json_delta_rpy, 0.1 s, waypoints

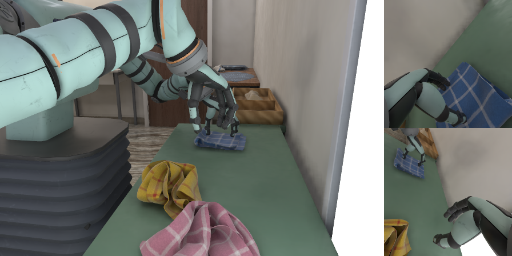R 444 -176 154, 0 0 -100, 75 66 0, 38, tips 12 14 105, 18 65 105, 3 65 106. L 443 168 29, 0 0 -100, -100 9 0, 60, tips 13 -3 105, 18 -76 106, 3 -75 105. Base. Camera 489 -668 297, -15 95 -29, 99 15 -1

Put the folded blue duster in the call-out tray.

{"right": {"position": {"x": 0.0, "y": -0.3, "z": -0.1}, "thumb": {"thumb_x": 0.1, "thumb_y": -0.2, "thumb_z": 0.0}, "index": {"index_x": 0.0, "index_y": -0.9, "index_z": 0.0}, "middle": {"middle_x": 0.0, "middle_y": 0.1, "middle_z": 0.0}}, "left": {"position": {"x": 0.4, "y": 0.2, "z": -8.3}, "rotation": {"roll": -0.1, "pitch": -0.1, "yaw": 0.0}, "thumb": {"thumb_x": -0.1, "thumb_y": -1.2, "thumb_z": -0.1}, "index": {"index_x": 0.0, "index_y": -0.2, "index_z": 0.0}, "middle": {"middle_x": 0.0, "middle_y": -0.2, "middle_z": 0.0}}, "base": {"forward": 0.0, "left": -0.1, "turn_left": 0.0}}
